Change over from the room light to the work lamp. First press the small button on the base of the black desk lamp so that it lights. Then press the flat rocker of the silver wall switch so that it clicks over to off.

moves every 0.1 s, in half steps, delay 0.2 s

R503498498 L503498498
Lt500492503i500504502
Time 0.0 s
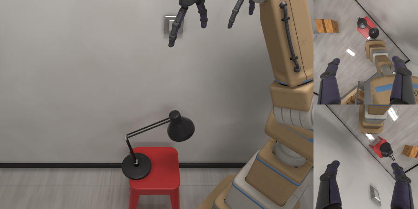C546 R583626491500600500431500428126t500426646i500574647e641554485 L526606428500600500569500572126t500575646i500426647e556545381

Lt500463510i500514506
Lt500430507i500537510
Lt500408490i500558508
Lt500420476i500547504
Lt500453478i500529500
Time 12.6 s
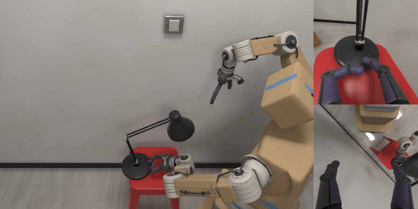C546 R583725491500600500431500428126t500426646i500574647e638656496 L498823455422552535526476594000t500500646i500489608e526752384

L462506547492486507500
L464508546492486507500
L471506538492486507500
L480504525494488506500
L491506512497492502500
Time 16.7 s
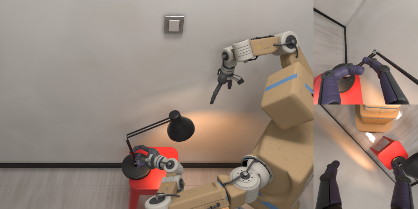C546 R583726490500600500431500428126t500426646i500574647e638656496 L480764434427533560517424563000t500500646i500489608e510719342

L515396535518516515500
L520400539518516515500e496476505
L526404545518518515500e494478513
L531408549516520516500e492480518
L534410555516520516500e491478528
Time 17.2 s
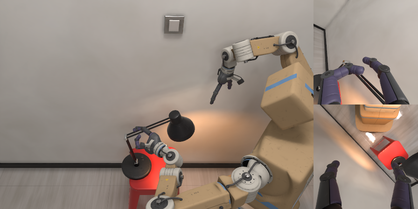C546 R583726490500600500431500428126t500426646i500574647e638656496 L483736443433513573534418546000t500500646i500489608e511713338

L538414559515520514500
L540416562512520514500
L540418562512520514500
L542420561512520514500
L543424563511520512500
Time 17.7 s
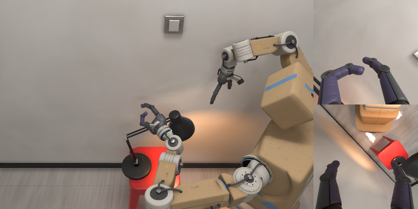C546 R583726491500600500431500428126t500426646i500574647e638656496 L491713458446494584552419527000t500500646i500489608e508707345

L542422566511518512500
L541422567510516510500e499466558
L542422566510514510500e506464563
L542422566512512509500e506464566
L540422565511510507500e511470567
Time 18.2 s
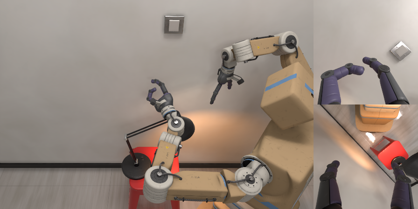C546 R583726491500600500431500428126t500426646i500574647e638656496 L502693476462480590563423509000t500500646i500489608e507700358

L541418567511510507500
L540420565510508506500
L541420567509506504500
L541420567509504504500
L539424563509502504500
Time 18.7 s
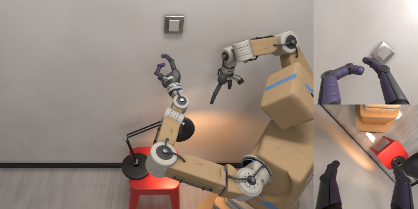C546 R583725491500600500431500428126t500426646i500574647e638656495 L511674492472469591568427497000t500500646i500489608e510691376

L532438551507500500500
L525458536504498500500
L513478515
hold
L502496499
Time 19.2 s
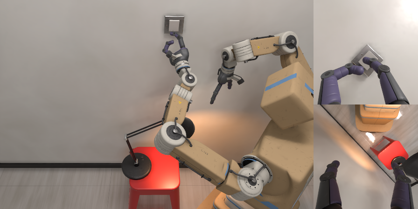C546 R584726491500600500431500428126t500426646i500574647e638656495 L520655509475462589570429489000t500500646i500489608e517685392

hold
L503496501
L506486510
L510474522501502502500
L513474527
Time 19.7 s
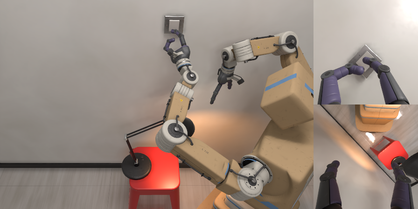C546 R583726491500600500431500428126t500426646i500574647e638656496 L521654510474462589570429490000t500500646i500489608e518684393

L511478528500502500500
L507486521
L505494516
L503498512
L501498513
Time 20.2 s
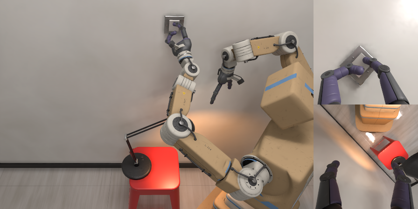C546 R584726491500600500431500428126t500426646i500574647e638656495 L523649516476461589570430488000t500500646i500489608e522683399

L501498513
L503500512
hold
L500502512
Lt500502502
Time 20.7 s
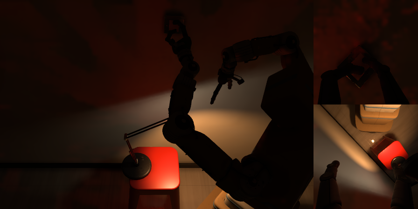C546 R584725490500600500431500428126t500426646i500574647e638656495 L523649519476461589570430488000t500499645i500489608e524683402

hold
L501502506
L502500487500500500500t500503502
L502498464t500502502
L506498434503502501500
L512504417501504502500t500499500e464498433
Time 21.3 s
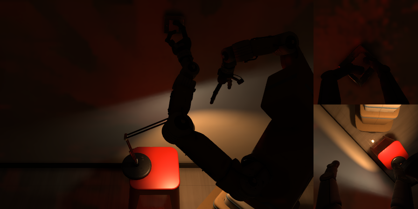C546 R583726491500600500431500428126t500426646i500574647e638657496 L523650517476461589570429488000t500501647i500489608e523683401

L513510414t500499499e466500429
L513512414501504502500t500499499e470502427
L510512430501504502500e477506440
L508508445500504500500e484506452
L506504471e492508477
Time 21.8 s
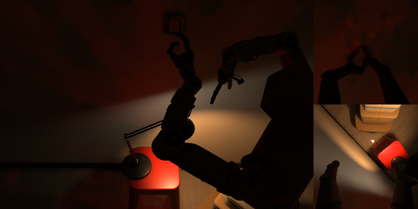C546 R583725491500600500431500428126t500426646i500574647e638656496 L525652497478460589570430485000t500500646i500489608e515683383

hold
hold
hold
hold
hold
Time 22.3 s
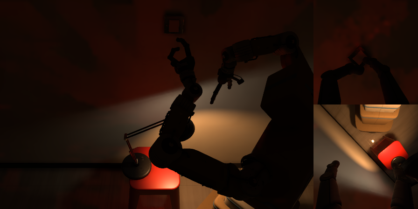C546 R583726491500600500431500428126t500426646i500574647e638656496 L526653491480460589570430485000t500500646i500489608e513684377

hold
hold
hold
hold
hold
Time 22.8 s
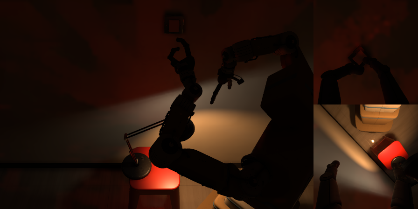C546 R583726491500600500431500428126t500426646i500574647e638656496 L526653491480460589570430485000t500500646i500489608e513684377

done
